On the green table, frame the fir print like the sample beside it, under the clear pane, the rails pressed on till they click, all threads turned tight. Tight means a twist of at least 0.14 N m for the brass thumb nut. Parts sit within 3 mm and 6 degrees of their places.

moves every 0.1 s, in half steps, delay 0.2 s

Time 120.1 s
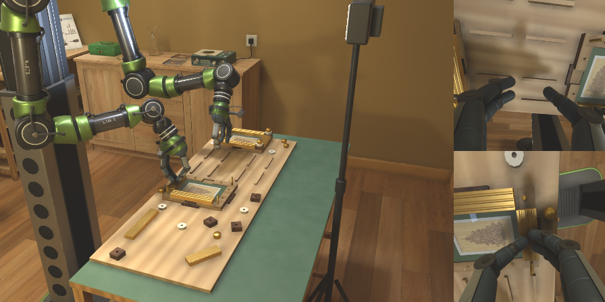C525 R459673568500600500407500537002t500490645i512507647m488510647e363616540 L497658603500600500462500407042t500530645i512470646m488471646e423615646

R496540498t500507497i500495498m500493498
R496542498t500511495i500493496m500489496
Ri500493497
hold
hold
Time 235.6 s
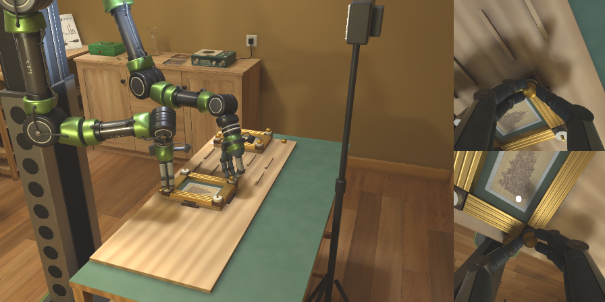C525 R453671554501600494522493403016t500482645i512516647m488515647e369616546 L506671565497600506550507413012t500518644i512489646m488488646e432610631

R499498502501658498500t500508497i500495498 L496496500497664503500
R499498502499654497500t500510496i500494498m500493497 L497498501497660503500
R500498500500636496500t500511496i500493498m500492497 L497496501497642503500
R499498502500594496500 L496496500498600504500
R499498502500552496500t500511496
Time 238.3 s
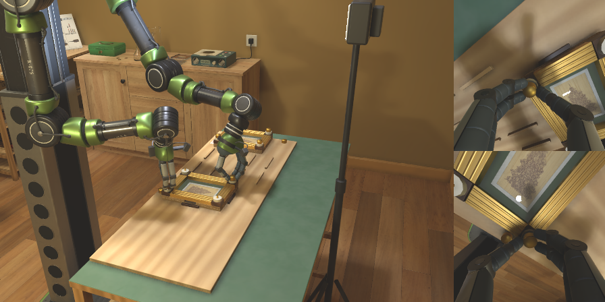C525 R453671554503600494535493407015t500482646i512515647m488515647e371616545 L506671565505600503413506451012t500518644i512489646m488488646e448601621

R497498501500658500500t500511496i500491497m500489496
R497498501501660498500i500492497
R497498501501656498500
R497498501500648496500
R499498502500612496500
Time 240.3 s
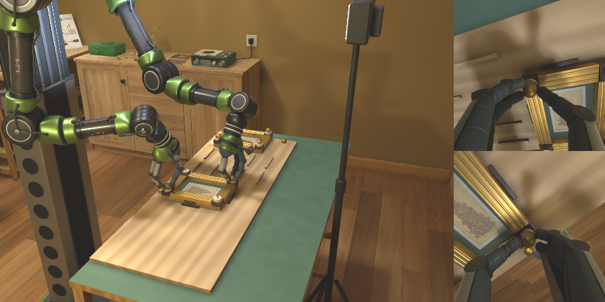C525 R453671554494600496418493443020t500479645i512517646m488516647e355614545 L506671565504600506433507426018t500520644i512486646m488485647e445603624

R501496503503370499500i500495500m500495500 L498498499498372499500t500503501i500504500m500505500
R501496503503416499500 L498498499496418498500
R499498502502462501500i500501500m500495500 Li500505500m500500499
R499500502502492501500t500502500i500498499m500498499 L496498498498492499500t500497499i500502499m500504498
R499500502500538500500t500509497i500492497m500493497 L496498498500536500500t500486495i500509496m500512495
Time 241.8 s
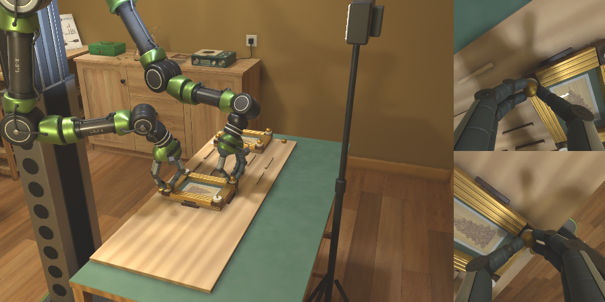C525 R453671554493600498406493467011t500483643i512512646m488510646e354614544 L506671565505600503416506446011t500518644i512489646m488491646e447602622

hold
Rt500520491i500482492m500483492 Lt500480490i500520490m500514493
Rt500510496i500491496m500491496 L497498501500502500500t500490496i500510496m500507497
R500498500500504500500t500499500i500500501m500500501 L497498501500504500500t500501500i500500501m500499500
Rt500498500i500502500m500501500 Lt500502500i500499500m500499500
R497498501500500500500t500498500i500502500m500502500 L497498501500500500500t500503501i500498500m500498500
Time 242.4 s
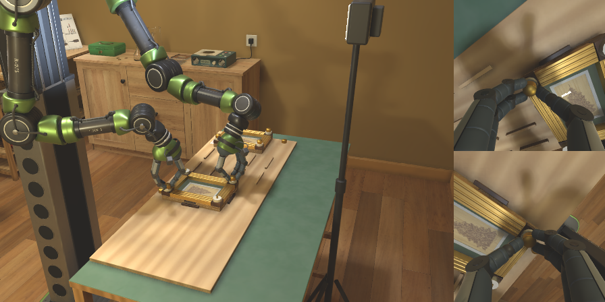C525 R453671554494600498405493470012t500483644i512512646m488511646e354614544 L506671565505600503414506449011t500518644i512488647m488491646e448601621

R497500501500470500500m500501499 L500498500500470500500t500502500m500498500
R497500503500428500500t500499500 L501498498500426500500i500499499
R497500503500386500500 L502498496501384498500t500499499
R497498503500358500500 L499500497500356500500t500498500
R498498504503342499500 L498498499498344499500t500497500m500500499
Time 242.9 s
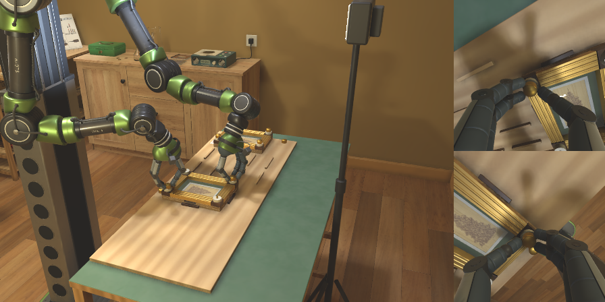C525 R453671554494600497412493453017t500480644i512515647m488514646e354614544 L506671564504600505425506434018t500521644i512485647m488487646e447602622

R500496504503336499500 L498498499498338499500t500497500m500501499
R500498504504358500500t500496502i500495500m500496501 L498498499498360499500t500504501i500504500m500499500
R501498503503402499500i500499500 L499498497496404498500
Rm500499500 Lt500504501i500504500
R501498503500482500500t500509497i500491496m500494497 L498498499498484499500t500500501i500500499
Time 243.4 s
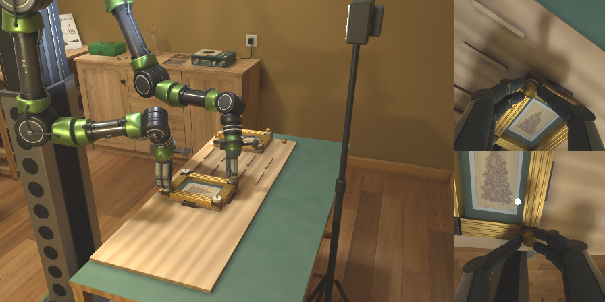C525 R453671554499600493491493401019t500478645i512515647m488512647e364616546 L506671564498600507514508401018t500521645i512486646m488486646e436609629

R501498503500522500500t500519492i500483493m500487493 L497498501500522500500t500490497i500507497m500508497
R502498501500570500500t500525488i500478490m500481490 L497498501500570500500t500480492i500514494m500515494
R502498501500614500500t500519491m500482491 L497498501500612500500t500476488i500519491m500520491
R502498501498644499500t500519491i500479490m500481491 L497498501500642500500t500482492i500517493m500515494
R502498501498654499500i500479491m500483492 L496496500497654501500t500486494i500514494m500512495
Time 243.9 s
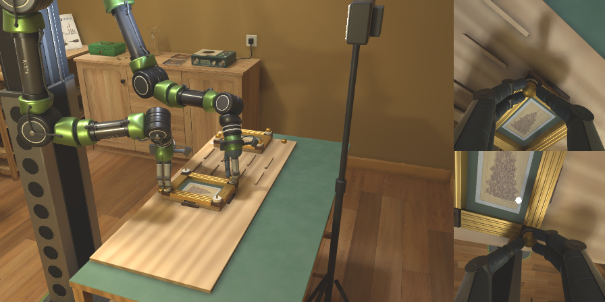C525 R453671554499600494487494401011t500484643i512513646m488510645e366616546 L506671564499600507510507401012t500517643i512489646m488488645e435609630

R500498500499656497500i500481491 L497496501497656501500t500483493i500516493m500513494
R500498500502636496500 L497496501497638503500t500480491i500520491m500515493
R501498503502594496500 L501496498497594501500i500522490m500512495
L502496496499552502500i500523489m500509496
Ri500483492m500480490 Li500524488m500507497
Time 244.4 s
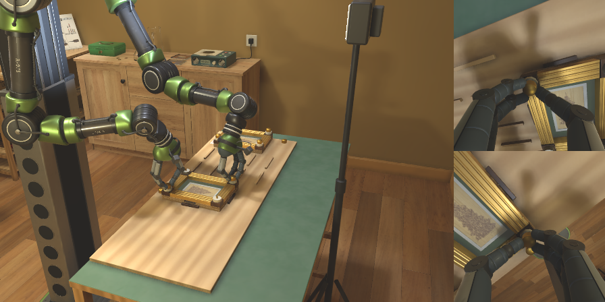C525 R453671554493600497412492454010t500483643i512511646m488511646e356614545 L506671565505600504424507435009t500517643i512487646m488494644e445603624

hold
R498500504498504499500t500518493m500478489
Li500526487
Rt500513495m500483492 Li500527487m500508497
R497506501500500500500
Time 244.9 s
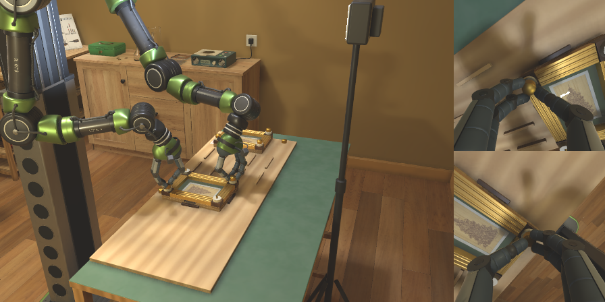C525 R453670554494600498406494467003t500489640i512510645m488510645e354614544 L505672565505600504416506447009t500515643i512485647m488494644e448601621

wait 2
Li500528486
Rm500483492 Lt500488496i500518493m500504498
R497506501500504500500t500505499i500492496m500492496 Lt500498499i500503499m500501499
Rt500495503i500504500m500503500 Lt500501500i500499500m500499500
R497508501499502502500t500490505i500510501m500509501 Lt500502500i500498500m500498500
R497508503499482502500t500488505i500510501m500510501 Lt500503500i500497500m500496500
R495508502499440502500t500487505i500509501m500509501
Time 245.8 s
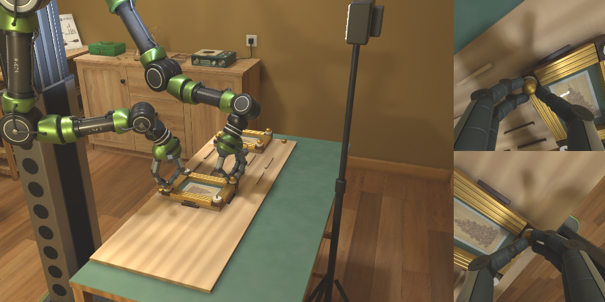C525 R454670554495600498405494469005t500489641i512511645m488512645e354614544 L505671565505600504415506447012t500517643i512483648m488493644e448601621

R497504501499398502500i500504501m500503501 Lt500502500
R497500501500364500500t500499500i500501500 Lt500500499m500498500
R499498502503346499500t500502499i500499500m500499500 Lt500497500
R501498503503336499500t500503499 Lt500496500
R501498503503348499500t500506500i500495500m500494500
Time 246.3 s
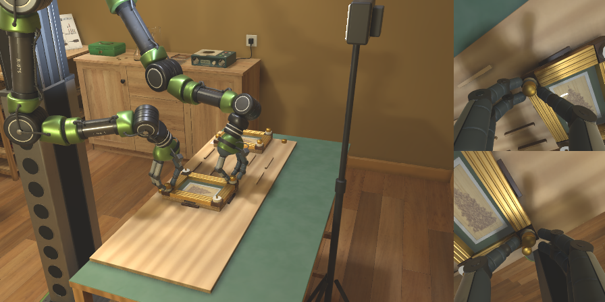C525 R453671554495600494433492426027t500477646i512521647m488520647e357615545 L506671564505600503415506447018t500519643i512481648m488488645e448601621

R501498503503388499500t500505500 L500498500m500502499
R499498502502436501500t500505500i500495500m500494500 Lt500498499m500503499
R499498502502474501500t500505500i500495500m500494500
R500498500500508500500t500500499i500495500m500499499 Lt500497499m500504499
R500500500500556500500t500503499i500498499m500496498
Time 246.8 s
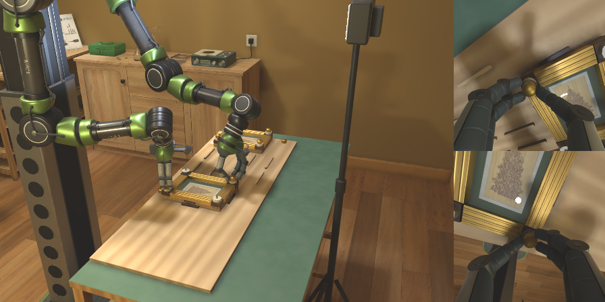C525 R453671554500600493506493400016t500483646i512516647m488515647e367616546 L506671564505600503415506447016t500517643i512481648m488488645e448601621

R500500500500602500500t500513494i500491496m500489495
R500500500500636500500t500520491i500487494m500483493 Lt500497499m500505498
R498498499500650500500t500520491
R498498499501654498500t500521490i500486494m500482493 Lm500505498
R497498501501646498500t500524488i500487494m500479491 Lt500496499m500505498
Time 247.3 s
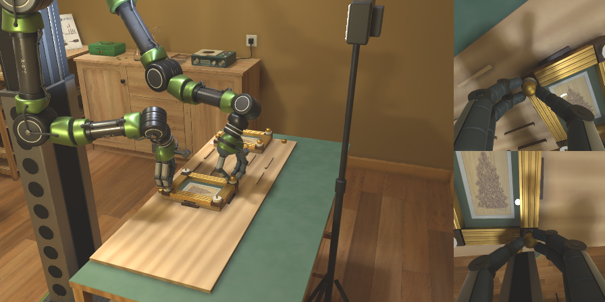C525 R454671554496600494458493409011t500485645i512512645m488514646e363616546 L506671564505600503415506447016t500517643i512481648m488488645e448601621

R495498502502608496500t500525487m500477489 Lm500506498
R493498506t500524488i500491496m500475489
Ri500493497m500474488
Lt500496499m500507498
hold
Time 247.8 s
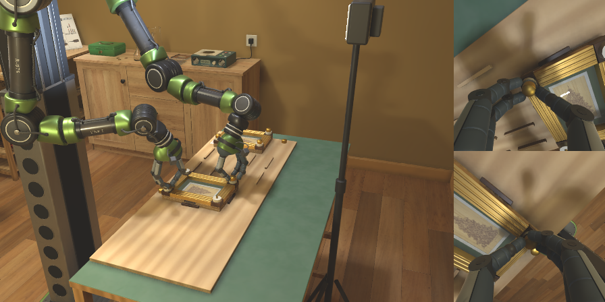C525 R454671553494600498407494463008t500486644i512506643m488516648e355614544 L506671564505600504415506447015t500517643i512481648m488488645e448601621

Ri500495499m500473487 Lt500496498m500508497
Rt500517492i500497499m500479491 Lt500495498
Rt500506498i500499500m500492498
Rt500499500i500501500m500501500
Rt500497500i500502500m500502500 Lm500509496
Rt500497500i500504500m500503499
Rt500496500i500506500m500504499
Rt500494501i500513503m500504499 Lm500509496
Ri500517504m500502499
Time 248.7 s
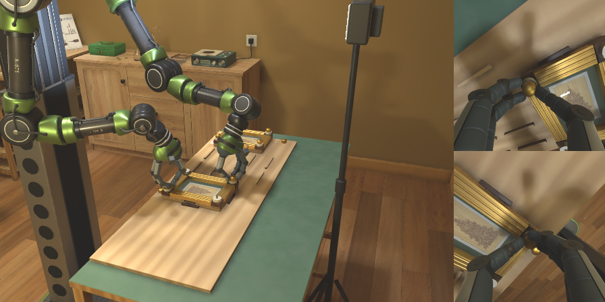C525 R454671553495600498407494465012t500484644i512506642m488519648e354614544 L506671564505600504415506447015t500517643i512481648m488488645e448601621

Rt500498501i500520505 Lm500510496
Rt500499501i500522506m500499500
R491500507t500499501i500523506m500501500 L500492500i500499499m500509496
R497480503t500499500i500506502 L503472503
R497464503500496500500t500499500i500496499 L509448510500494500500
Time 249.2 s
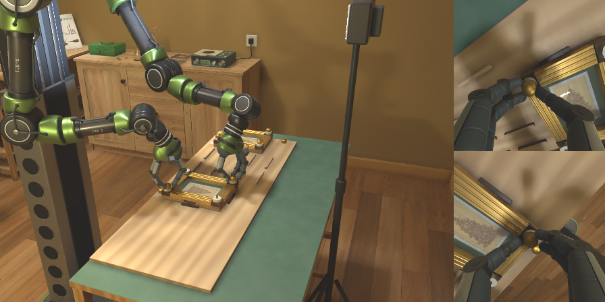C525 R454671554494600498407494465026t500478645i512521646m488522647e354614544 L506671564505600503415506447015t500517643i512481648m488489645e448601621

R490460513501470498500i500492499 L529438545500470500500
R481468525502440496500i500494499 L551442585500442500500t500502501i500497500m500496501
R474482537502412494500m500499500 L569462625499416502500t500507503m500485504
R471494542505396493500 L584478646497404501500t500509503i500498500m500484505
R473510543507396494500 L588490657497398501500m500488503
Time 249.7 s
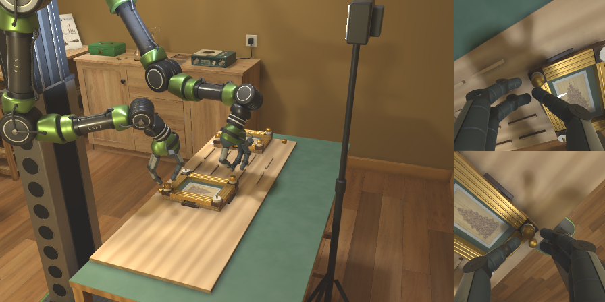C525 R452666556495600498411494454029t500477646i512524647m488523647e353614544 L509663569505600504422506438008t500513642i512479647m488496641e448602624

R475528537506406496500 L593496659497396501500t500505502m500493502
R483544525505434498500 L593498659497394501500
R489552515 L593498659498394499500
R492542508503484499500 L592498658498394499500
L592498658499394497500
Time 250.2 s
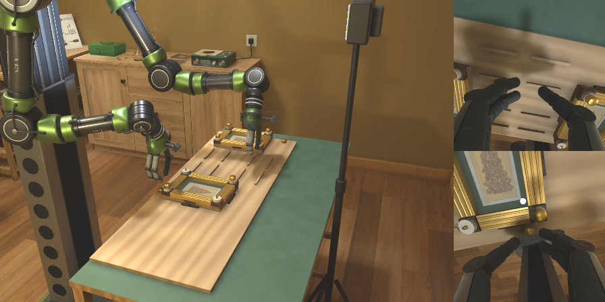C525 R448669563499600499455499411028t500477646i512523647m488522647e354614544 L527661598500600504477504403027t500523645i512478647m488479647e448606638

L592498658499394497500
L592498658499396497500
L592498658499396497500
L592502656500396496500
L585524647500400496500
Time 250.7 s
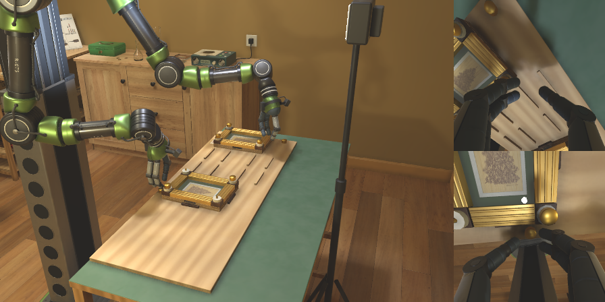C525 R447674564500600500462500408028t500477646i512523647m488522647e354614544 L545661628498600502546502411028t500523646i512478647m488478647e451605648

L575546630500410496500
L553568594502436496500
L530574556
L513558525
hold
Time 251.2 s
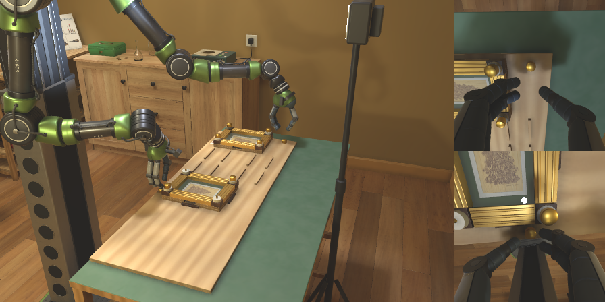C525 R447674564500600500462500408028t500477646i512523647m488522647e354614544 L561666655499600499590500456028t500523646i512478647m488478647e460599656

hold
hold
R498500499
hold
hold
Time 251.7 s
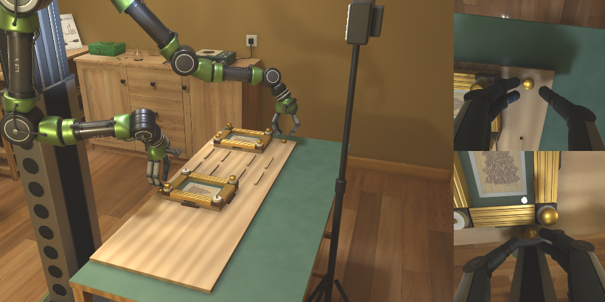C525 R447674564500600500462500408028t500477646i512523647m488522647e354614544 L563674659500600500593500462028t500523646i512478647m488478647e463597657

hold
L497498497
R499500497
L497498497
L497498497
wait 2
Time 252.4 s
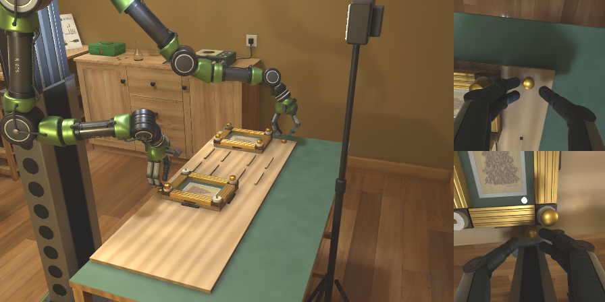C525 R447674564500600500462500408028t500477646i512523647m488522647e354614545 L563674658500600500592500462028t500523646i512478647m488478647e463597657

hold
R497512501 L498512499
R497524501 L500524500
R496534500 L500536500
R496536500t500504500i500495500m500495500 L500536500t500495500i500504500m500504500
R498526499t500505500i500494500 L498526499t500494500i500505500m500505500
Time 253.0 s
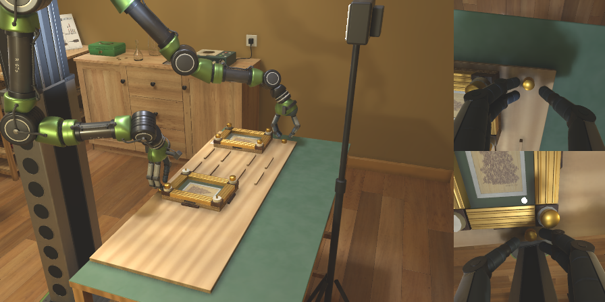C525 R447676564500600500462500408028t500477646i512523647m488522647e354614544 L563676658500600500592500462028t500523646i512478647m488478647e464596657

Rt500505500i500494500m500495500 Lt500494500i500505500m500505500
Rt500505500i500494500m500494500 Lt500494500i500505500m500505500
Rt500505500i500494500m500495500 Lt500494500i500505500m500505500
Rt500503500i500494500m500499500 Lt500499500i500505500m500501500
Rt500502499i500498499m500498499 Lt500498499i500501500m500502499
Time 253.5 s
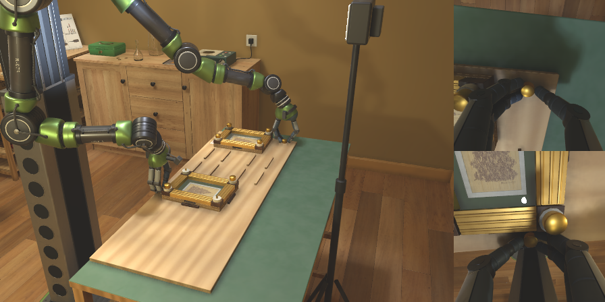C525 R447680564500600500462500408016t500483646i512515647m488516647e354614544 L564680658500600500592500462016t500516646i512484647m488483647e466594657

Rt500505498i500497498m500495498 Lt500494497i500503498m500505498
Rt500507497i500496498m500493498 Lt500490497i500504498m500507498
Ri500495498m500494498 Lt500492497m500506498
R497496501 L498494499
R498482499 L494474498m500507498
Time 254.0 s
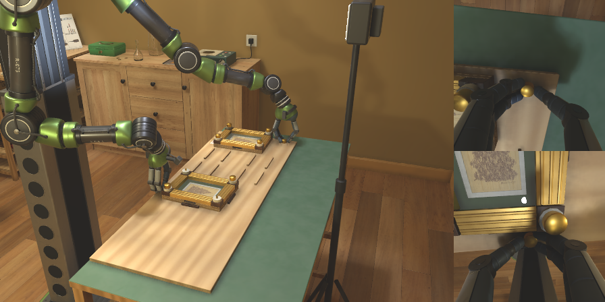C525 R447680564500600500462500408014t500484645i512514647m488515647e354614544 L564681658500600500592500462013t500514646i512485646m488484647e466594657

R498464499 L486448492
R501444498 L459426469499506497500
R502430496t500507498i500494498m500494498 L428418444498512499500
R508416492 L394430418500520500500
R514408488500498500500 L374446403500524500500t500493497i500506498m500508497
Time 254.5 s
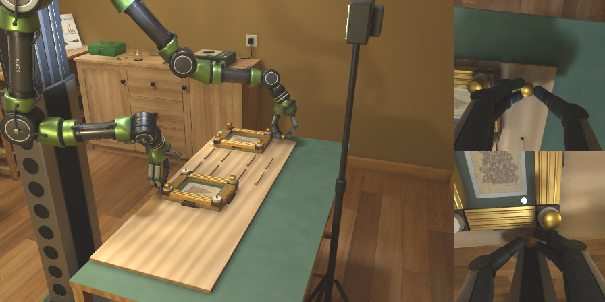C525 R447675564500600500462500408013t500484645i512514647m488515647e354614544 L561673656500600500592500461013t500514645i512485646m488484647e462598656

R531412478502490501500t500507497 L362464394500526500500t500492497m500509497
R547426470500478500500 L360476391500526500500t500491497i500507498
R565440460500468500500 L358482388499526502500
R576454454500462500500m500493498 L358484388499526502500
R583470448500460500500 L358484390499526502500i500506498
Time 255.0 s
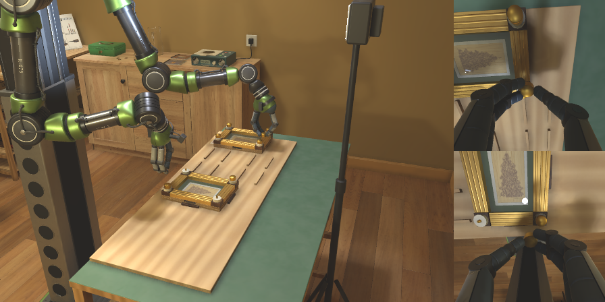C525 R451660561500600500465500406013t500484645i512514647m488515647e359615545 L540665640501600500586499449013t500514645i512485646m488484647e438611650

R589482444500460500500 L358484390499526502500
R591492443499460497500 L356484389499528502500
R594496442499460497500 L358484390499528502500
R593498444498460495500 L358484390499528502500
R591502443499460493500t500508497i500493497m500493497 L358484390499526502500
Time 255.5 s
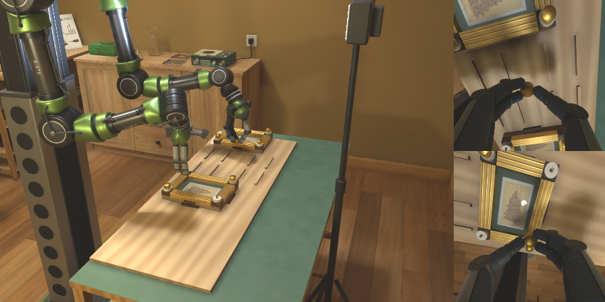C525 R469655550500600500493500400013t500484645i512514647m488515647e381616544 L510662616501600500574500433013t500514645i512485647m488484647e415616649

R588510446498460488500m500492497 L358486390499526502500
R582518450497462486500 L358488390499526502500
R568526457498468490500 L361496393497528501500
R553534468497474497500 L369506399497528501500
R535540478499484508500 L396524421
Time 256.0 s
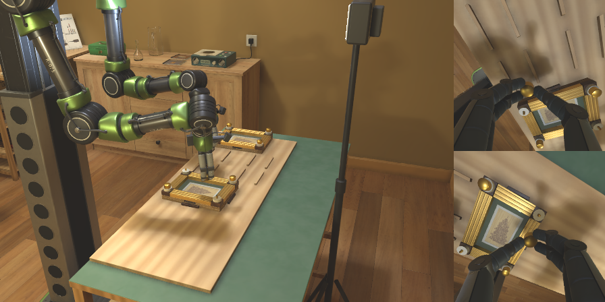C525 R485656541505600500517499402013t500484645i512514646m488514647e401612540 L486659597500600501563500422013t500514645i512485647m488484647e401616654

R523542488500492515500 L428538445
R511530494 L460536470
L482524486500502500500
L493510495
R497500501
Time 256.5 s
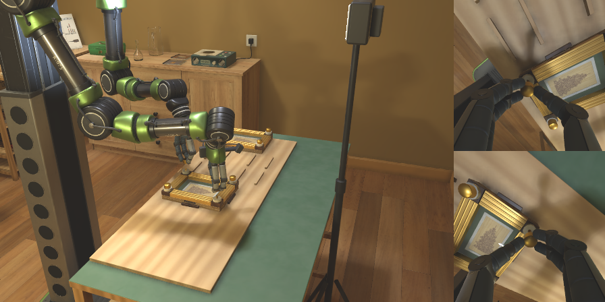C525 R493664536501600500529500404013t500484645i512514646m488514647e413608537 L467664582500600500553500415013t500514645i512485647m488484647e398616659

hold
hold
hold
hold
hold
L499500502
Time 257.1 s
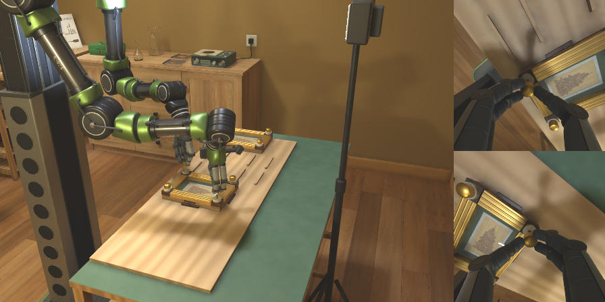C525 R493664536500600500528500404013t500484645i512514646m488514647e413608537 L467665582501600500552500415013t500514645i512485647m488484647e398616659

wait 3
R499508502 L497508501
R499520502 L498518499499500502500
R499530502 L498528499
R499534502500498500500 L498532499
R497526501 L497526501
hold
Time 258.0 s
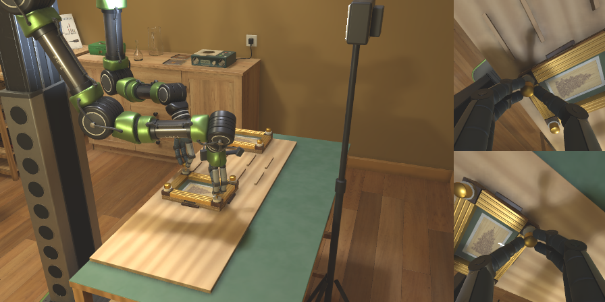C525 R493667536500600500528500404013t500484645i512514646m488514647e413607537 L467667582500600500552500415013t500514645i512485647m488484647e398616659

R497504501500500500500 L497506501
hold
hold
R499502502500540500500t500510497i500493498m500491497 L496502500500540500500
R499502502500580500500t500512496i500491497m500489496 L496502500500582500500
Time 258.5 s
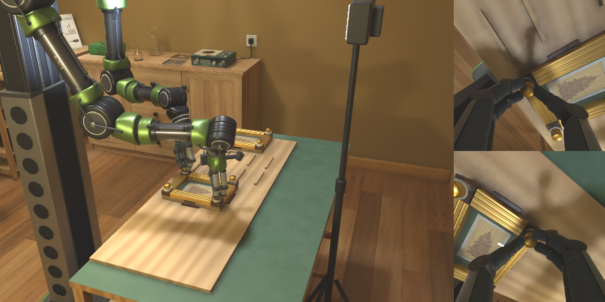C525 R493670536500600500529500404013t500484645i512514646m488514647e414607537 L467670582500600500552500415012t500514645i512485647m488484647e398616659

R499502502500618500500t500513495 L496502500500620500500
R499500502500638500500 L493502501498640499500
R500500500500646500500 L493502501498648499500
R500500500501650498500 L495500502497652501500
R497500501501650498500 L495500502497652501500
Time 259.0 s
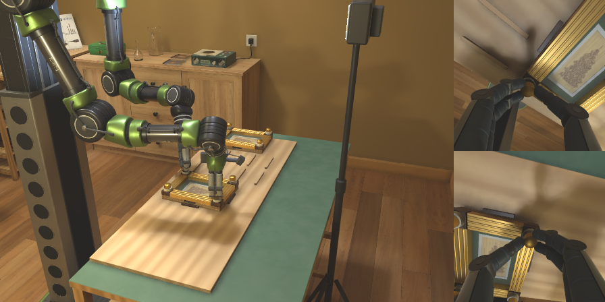C525 R493670536499600499481499402012t500484645i512513646m488514646e406611538 L466670582500600501506501400012t500515646i512485646m488485647e400616656

R497502501501648498500t500511496i500493497m500491496 L496500505499650502500t500492497m500506498
R499500502502616496500t500504499i500497499m500496499 L496500505499620502500t500497499i500502499m500503499
R499500502502572496500t500499500i500501500m500501500 L497500503t500501500i500499500m500499500
R498500504499500497500t500498500i500502500m500502500 L499500502501504503500t500502500i500498500m500498500
R497502503497434501500t500497500i500503500m500503500 L503500503502440501500t500503500i500497500m500497500
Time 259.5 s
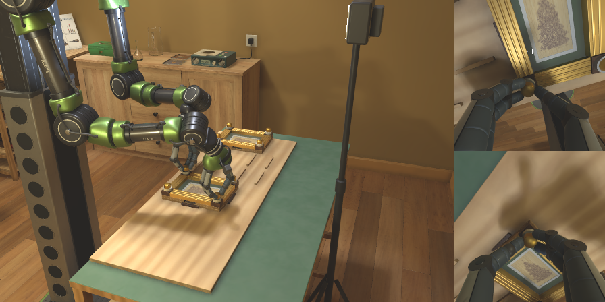C525 R493670536498600500409498459013t500484645i512513646m488514646e393614542 L466670582501600500421501439013t500515646i512486646m488485647e411616647

R497500501497380503500 L503500503503390499500i500497500m500497500
R499498502497352503500 L502500501503364497500t500502500i500498500m500498500
R501496503499340502500 L500498500503354497500
R501496503497336501500 L500498500505350498500
R499496502497334501500 L500498500505348498500i500501500
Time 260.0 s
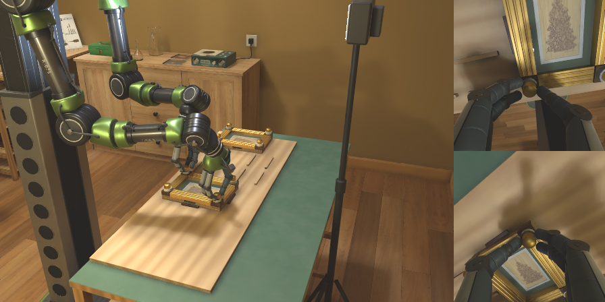C525 R493671536497600498429496430020t500480645i512517646m488517647e397614541 L466671583501600502444502417021t500520646i512482647m488481647e408616649

R499496502497334501500t500501500i500499500m500498500 L498498499504350500500t500498499m500502500
R498496504499366502500t500505500i500496500m500495500 L499498497501378498500i500505500m500505500
R498496504502414501500t500501500i500499500m500499500 L499496497498422499500m500505500
R497498503502490501500t500505498i500498499m500497499 L497498497498492499500t500497499i500501499m500501499
R499498502500562500500t500508496i500495498m500494497 L496498498500560500500t500493498i500502499m500503498
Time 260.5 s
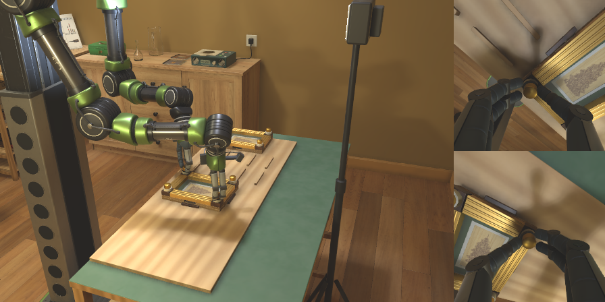C525 R493671536502600494528494404018t500481646i512516646m488516647e412608538 L467671583497600506538507408020t500520646i512483647m488483647e400616657

R500498500498618499500t500509496i500494498m500492497 L496500500501614498500t500493498i500502499m500504498
R500498500498648499500 L496498500498644499500t500495498i500501499m500502499
R498498499500660500500t500510497i500494498m500491497 L496498500498658499500t500494498i500502499m500502499
R498496499501664498500t500511496 L496498500497662501500t500492497i500502499m500503499
R497498501501666498500 L496498500497664501500t500490497i500503499
